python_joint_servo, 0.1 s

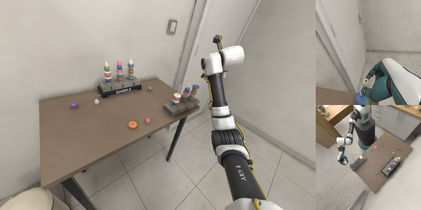R joints 68 51 89 13 -98 83, 575 -628 213, 65 -1 -76, -1 -100 0, 10, tips 14 30 124, 15 65 125, 7 45 63, -10 43 56, -22 42 51. Torso joints 138. Base. Head -32 24. Camera 206 -54 431, 64 -49 -60, -51 -85 14
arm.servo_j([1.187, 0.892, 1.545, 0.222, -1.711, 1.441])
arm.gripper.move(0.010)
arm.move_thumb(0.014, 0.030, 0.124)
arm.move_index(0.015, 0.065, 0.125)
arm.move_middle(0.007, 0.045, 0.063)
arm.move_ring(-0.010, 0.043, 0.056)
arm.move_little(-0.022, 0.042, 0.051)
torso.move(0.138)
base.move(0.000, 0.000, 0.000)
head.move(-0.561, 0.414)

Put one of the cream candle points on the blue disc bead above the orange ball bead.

arm.servo_j([1.129, 0.936, 1.605, 0.284, -1.726, 1.484])
arm.gripper.move(0.000)
arm.move_thumb(0.015, 0.042, 0.121)
arm.move_index(0.017, 0.054, 0.122)
arm.move_middle(0.007, 0.045, 0.062)
arm.move_ring(-0.011, 0.042, 0.056)
arm.move_little(-0.021, 0.041, 0.052)
head.move(-0.563, 0.415)
